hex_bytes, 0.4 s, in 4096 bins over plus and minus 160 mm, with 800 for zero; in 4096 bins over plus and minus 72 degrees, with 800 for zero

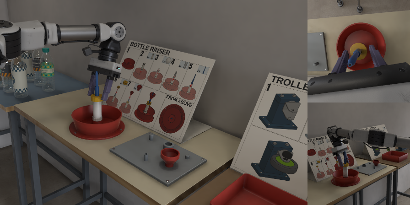R -173 365 982, -21 93 -31, -83 0 56, 54. Base. Camera 1287, 2 36 93, 100 -5 0

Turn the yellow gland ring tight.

8028138038B67FF644831800800800
